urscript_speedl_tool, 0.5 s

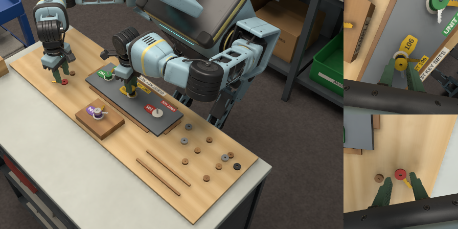R -409 1050 1083, 0 100 0, -42 0 -91, 38. L -145 1028 1004, 0 100 0, 45 1 89, 25. Base. Camera 1097, 0 76 65, 100 0 0

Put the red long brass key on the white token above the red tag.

speedl(in_tool([-0.001, 0.001, 0.024, 0.00, 0.00, -0.01]), a=5) # right
rq_move(166) # right
speedl(in_tool([0.000, 0.000, 0.020, 0.00, 0.00, 0.00]), a=5) # left
rq_move(215) # left
set_base([0.000, 0.000, 0.000])
